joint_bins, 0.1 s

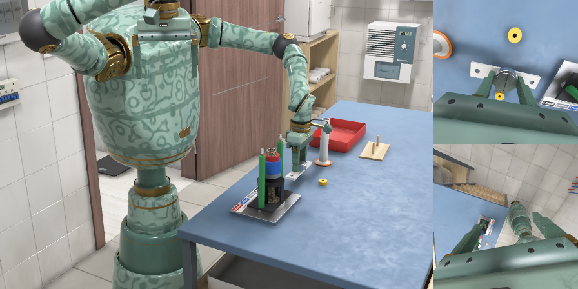R joints 152 65 -118 101 -119 143 -144, 370 -384 471, 0 0 -100, -84 -54 0, 110. L joints 84 33 -110 90 103 -77 83, 469 175 53, 0 0 -100, 0 -100 0, 46. Torso joints 421. Base. Camera 1056 -1315 753, -48 80 -37, 86 51 -2

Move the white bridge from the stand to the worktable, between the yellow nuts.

128 128 128 128 128 128 128 255 125 127 128 125 126 131 126 85 128 128 128 128
